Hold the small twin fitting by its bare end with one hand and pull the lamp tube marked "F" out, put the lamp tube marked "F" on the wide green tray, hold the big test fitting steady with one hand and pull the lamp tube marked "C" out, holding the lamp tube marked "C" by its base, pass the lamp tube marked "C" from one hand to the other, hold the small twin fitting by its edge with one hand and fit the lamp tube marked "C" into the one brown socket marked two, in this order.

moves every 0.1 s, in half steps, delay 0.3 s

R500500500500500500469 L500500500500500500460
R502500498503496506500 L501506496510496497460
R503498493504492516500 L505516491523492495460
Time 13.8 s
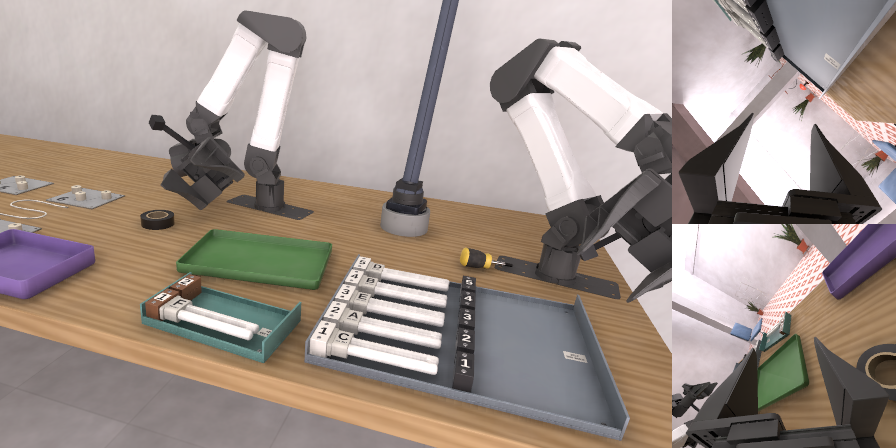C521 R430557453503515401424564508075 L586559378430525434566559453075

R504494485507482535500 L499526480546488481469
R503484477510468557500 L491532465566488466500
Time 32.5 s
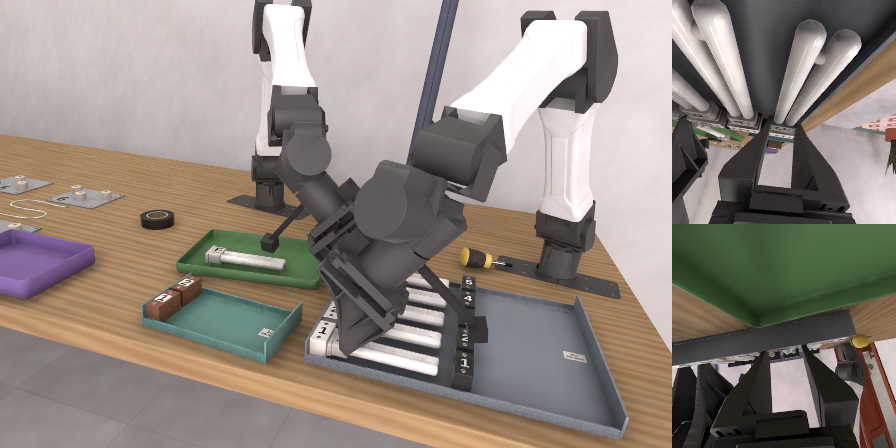C521 R511582407570570484525498597042 L511583367441578520477507403031

R395610614556518553500 L534512495499500490500
R433582570537512533500 L504498497497504505500
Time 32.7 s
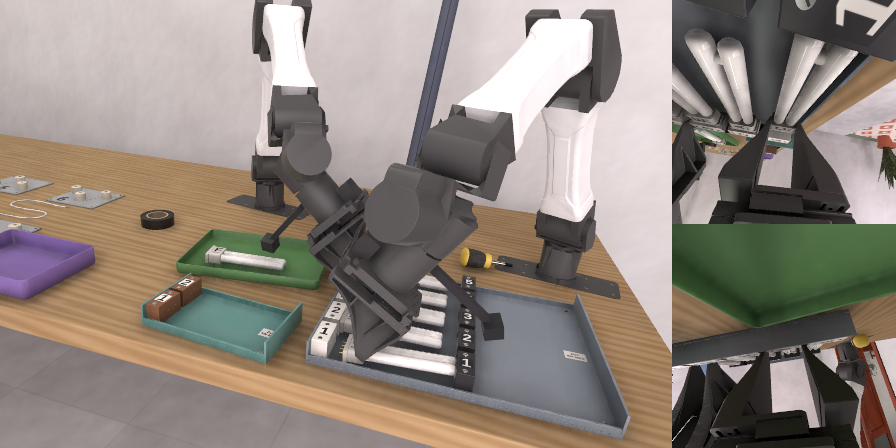C521 R511583407569570484525498597042 L515583365445582518481509402031

R470538533516504514500 L486488500496508513500
R502498502498498500500 L472482504497510519500
R506494499495496497500 L470480502497508519500
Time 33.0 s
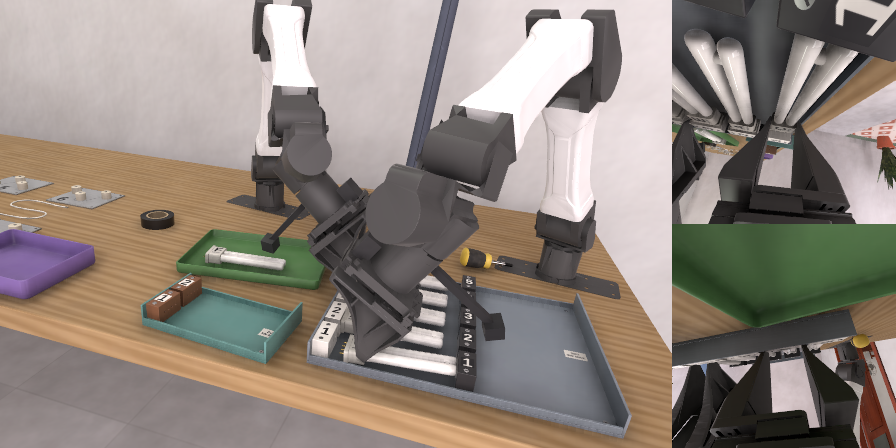C521 R512581406570569483524499597042 L515583366444581518480508402031

R504496501
R502498502
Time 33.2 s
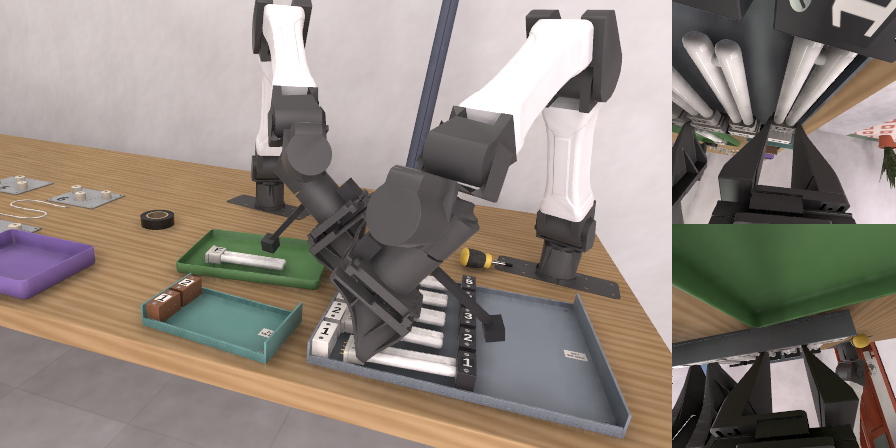C521 R512581406571569483524500597042 L514583366444580519479508403031

L486486502
R500500502498498500510
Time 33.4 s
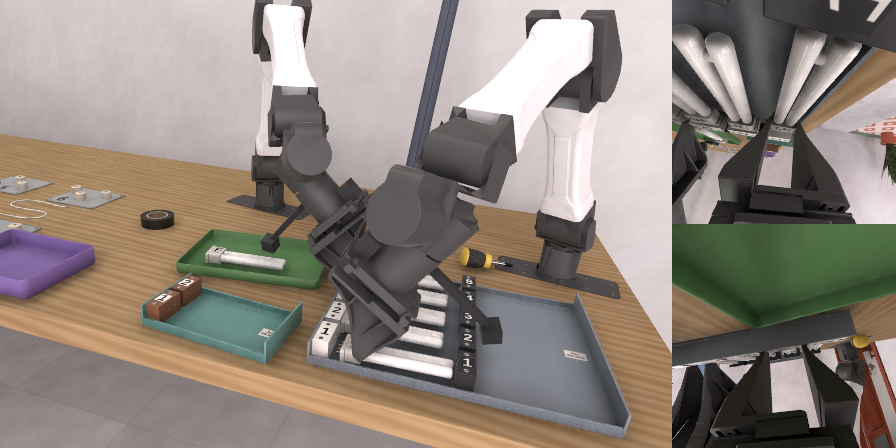C521 R513580405572567482523501597042 L513582366441578520477507403031

R500500502498498500504
hold
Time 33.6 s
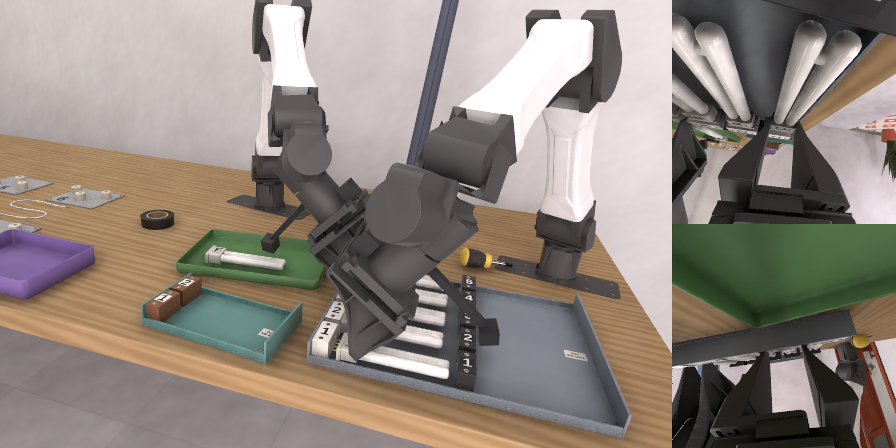C521 R513580405572567482523501597042 L512582366440578520476507403031

hold
R498498502 L494488501
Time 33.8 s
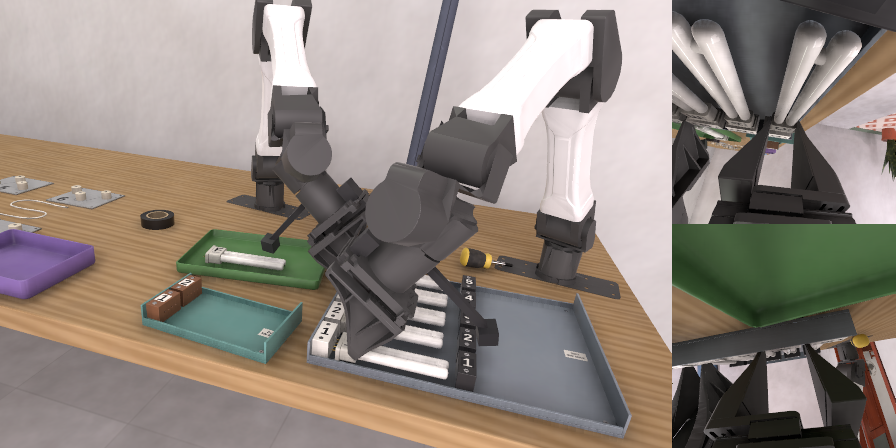C521 R513580405572567482523501597049 L511582366440577520476506403031

R498484502498500500500 L498484500497500505500
R500468502 L502478502494498503500
R501446506500502500500 L509468507494496503500
R503422506502504498500 L514452514496496501500
R506394497503512490500 L507422507494494503500
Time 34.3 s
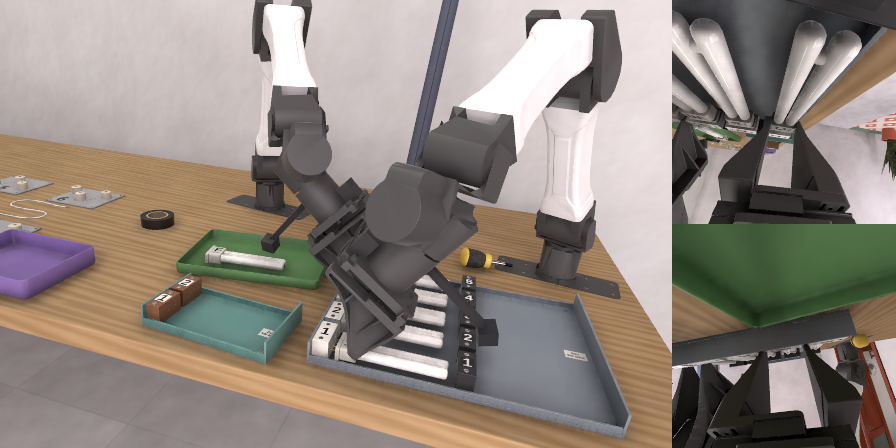C521 R513580405572567483523501597046 L511582366440577520476506403031

R510376488505520479500 L496398501495492507500
R515382478515536462500 L475384497500482514500
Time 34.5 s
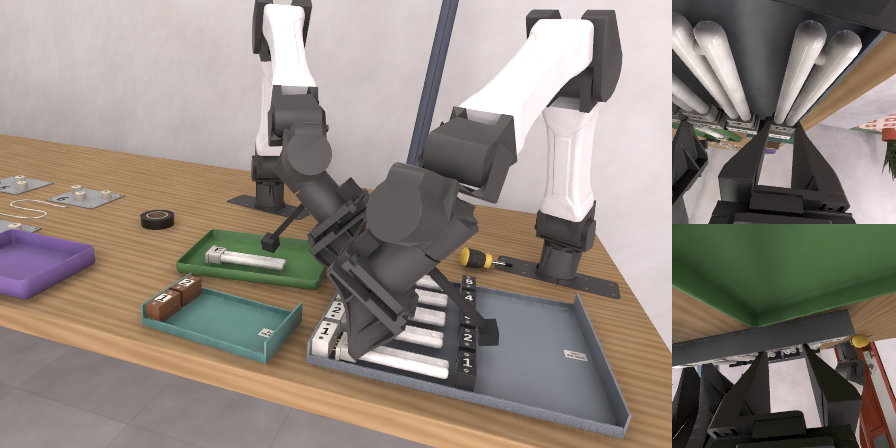C521 R513579406572567483523500597046 L512582366440577520476507403031

R518398473526550444500 L451376495508470527500
R512410470538560428500 L434390507525452537500
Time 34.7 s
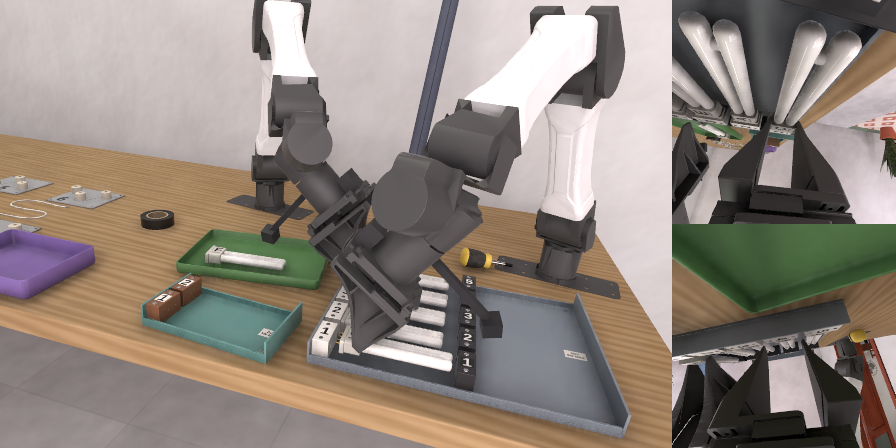C521 R513576406572568483523500597046 L512580367439577519477506403031

R508412471546564415500 L423410525545436546500
R504404485553558406500 L419422542564430553500
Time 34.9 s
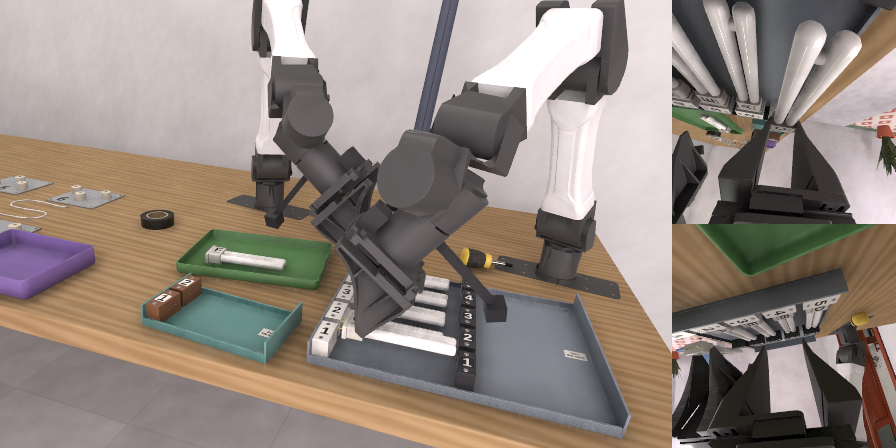C521 R514566404574563478529499596046 L512573367438576517479505402031

R500390498557548401500 L424430561581430557500
R492374515556536397500 L430420573593436559500
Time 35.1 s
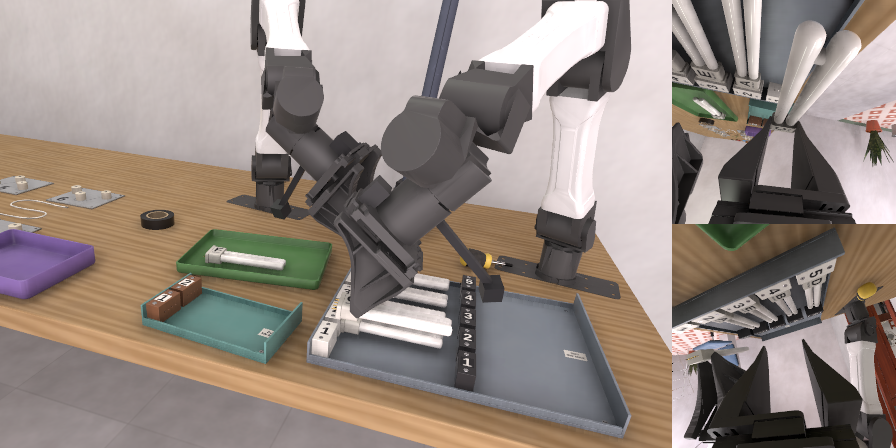C521 R514561402579555472541488590046 L510566366433573513487507401031

R483368535558524397500 L437398580598442563500
R471376567562512398500 L450372588602454566500
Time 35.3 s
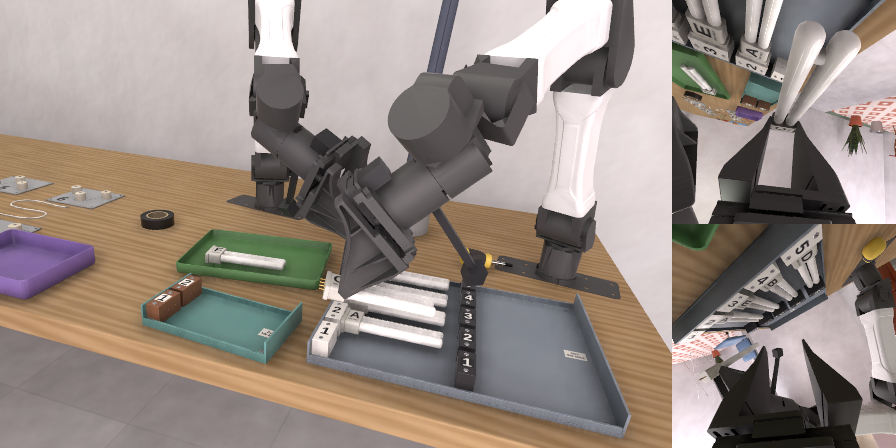C521 R513558401582544465551468580046 L505562368424564509502516401031

R463392594567500404500 L465354596606464566500
R461416621569492415500 L487350607608478563500
